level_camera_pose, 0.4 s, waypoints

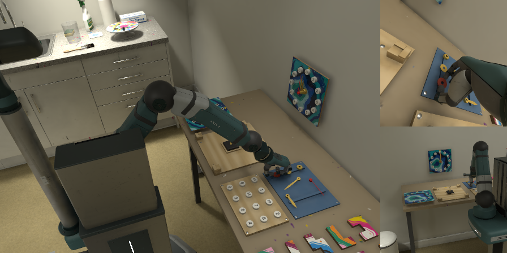R 267 871 772, 0 100 0, 100 0 4, 11, tips 17 28 107, 18 65 108, 6 44 67. Base. Camera 872, -5 61 79, 100 9 0
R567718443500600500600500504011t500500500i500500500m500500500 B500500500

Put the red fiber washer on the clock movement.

R563704447500600500600500504009t500501499i500497499m500501501
